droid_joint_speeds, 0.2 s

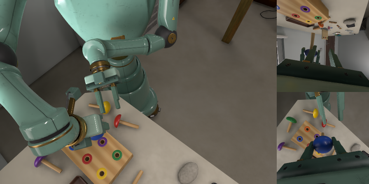R joints 74 21 -64 65 130 -130 89, 522 -137 1021, -27 18 -95, 4 98 18, 58. L joints 33 -4 -75 97 -6 -108 94, 453 -85 1005, 94 2 -34, 6 98 21, 42. Torso joints 402. Camera 714 -29 1514, -50 8 -86, 25 97 -5

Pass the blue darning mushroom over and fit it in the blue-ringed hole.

[-0.37, 0.82, 0.17, 1.07, -0.54, 0.24, -0.09, 0.56, -0.24, 0.18, -0.05, 0.50, -0.05, -0.28, -0.04, 0.62, -0.007]
